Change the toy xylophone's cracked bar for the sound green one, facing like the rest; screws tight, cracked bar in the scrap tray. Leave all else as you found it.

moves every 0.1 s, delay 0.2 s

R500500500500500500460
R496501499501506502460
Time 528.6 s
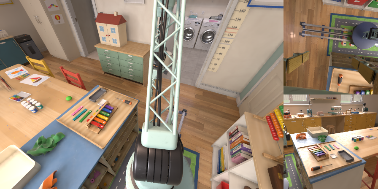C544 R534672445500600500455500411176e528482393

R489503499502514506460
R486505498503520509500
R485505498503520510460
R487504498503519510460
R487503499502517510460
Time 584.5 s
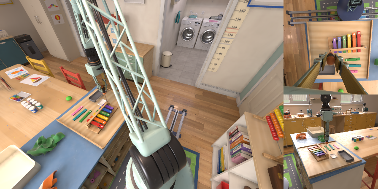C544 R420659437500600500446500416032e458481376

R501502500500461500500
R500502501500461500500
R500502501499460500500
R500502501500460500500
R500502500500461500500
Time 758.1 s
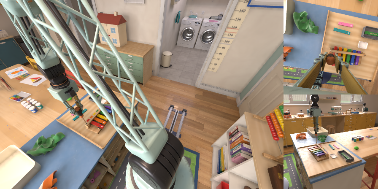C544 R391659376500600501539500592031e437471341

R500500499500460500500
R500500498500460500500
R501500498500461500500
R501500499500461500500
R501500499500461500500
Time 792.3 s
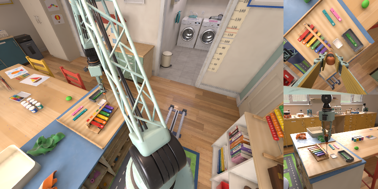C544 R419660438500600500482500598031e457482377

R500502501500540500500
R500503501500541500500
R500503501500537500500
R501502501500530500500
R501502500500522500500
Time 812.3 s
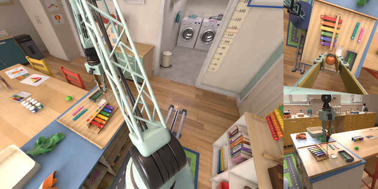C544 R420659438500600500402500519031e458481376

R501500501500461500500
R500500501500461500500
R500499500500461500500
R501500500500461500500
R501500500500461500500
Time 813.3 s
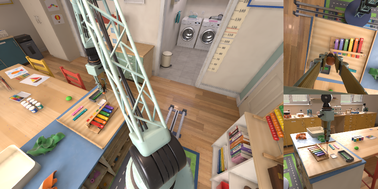C544 R420659438500600500475500403031e458482377

R500499501501461500500
R500500501500462500500
R500500501500461500500
R500500500500464500500
R500499500500470500500
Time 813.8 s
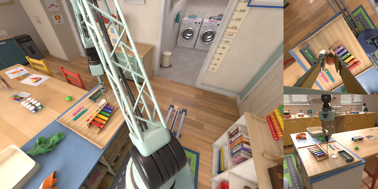C544 R420659439500600500540500408031e458481377

R499500500500478500500
R499500500500486500500
R500500500500493500500
R500500500500497500500
hold
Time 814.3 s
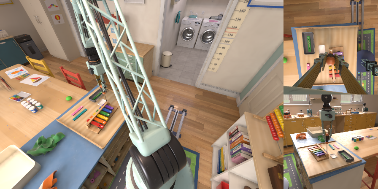C544 R420659439500600500581500441031e458482377

hold
R502501499
R502502499
R502504500
R501505500500502500500
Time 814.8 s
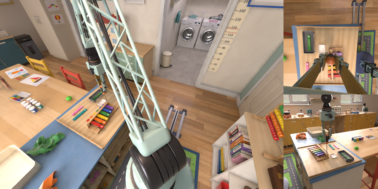C544 R420660439500600500581500442030e458482377

R500504500500516500500
R500502499500531500500
R500502500500539500500
R500502500500540500500
R500502500499539500500
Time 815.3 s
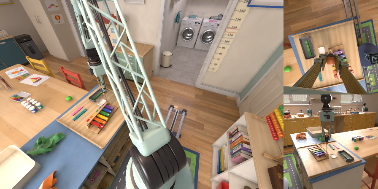C544 R421661438500600500553501415030e458482377

R500502499500539500500
R500502499500539500500
R500502499500539500500
R500502500499540500500
R500502500500540500500
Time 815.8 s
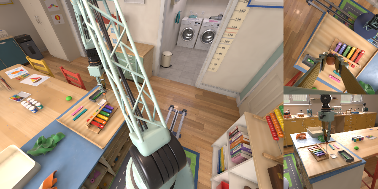C544 R421661438500600500481500402030e458482377

R500502499500540500500
R499502499500539499500
R499502500500539499500
R500502500500539500500
R500502500500540500500
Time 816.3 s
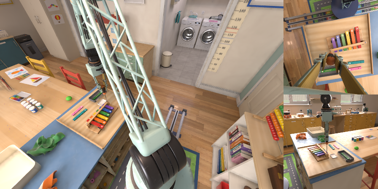C544 R420661438500600500419500442030e458482377

R500502500500540500500
R499502500500539499500
R499502500500539499500
R499502500500540500500
R499502500500540500500
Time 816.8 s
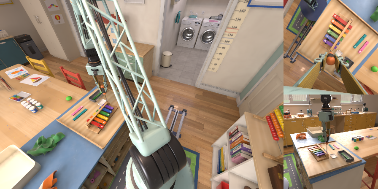C544 R420661437500600500401500513030e458482377

R499502500500539500500
R499502501500539500500
R499502501500540500500
R500502501500540500500
R500502501500540500500
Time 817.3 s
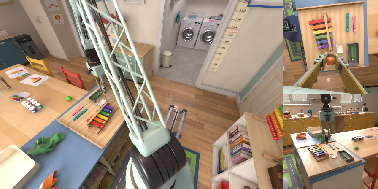C544 R420661438500600500431500572030e457482377

R500502501500541500500
R499502501500541500500
R500502501500541500500
R500502501500541500500
R500502501500542500500
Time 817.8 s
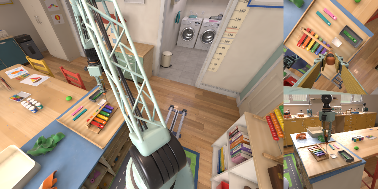C544 R419661438500600500501500600030e457482377

R500502501501538500500
R501502501501531500500
R501502501501523500500
R500502501500514500500
R500502500501507500500
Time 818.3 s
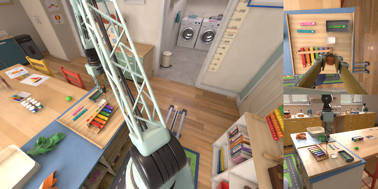C544 R419661439500600499566501575030e457483378

R500502500501503500500
hold
hold
R500500500
R501498500
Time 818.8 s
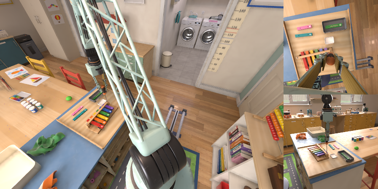C544 R419661439500600499571500571030e457483378

R501496500
R500495500500497499500
R499497500500483499500
R499499500500467500500
R500500500500460500500
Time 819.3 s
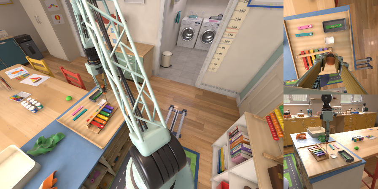C544 R419659439501600500563500578030e458482377

R500500500500460500500
R500500500500460500500
R500500499499460500500
R500500499499459500500
R500500500500459500500
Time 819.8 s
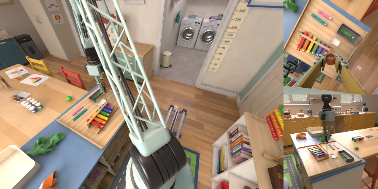C544 R419659438500600500490500600030e457482377

R500499500500460500500
R500499500500461500500
R500500500500461500500
R501500499500461500500
R501500499500461500500
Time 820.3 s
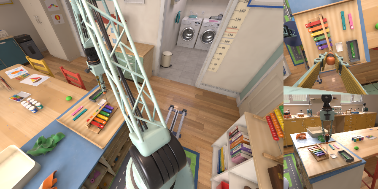C544 R419659438500600500424500564030e458482376

R500500500500461500500
R500500501500461500500
R500500500500461500500
R500500500500461500500
R500500500500461500500
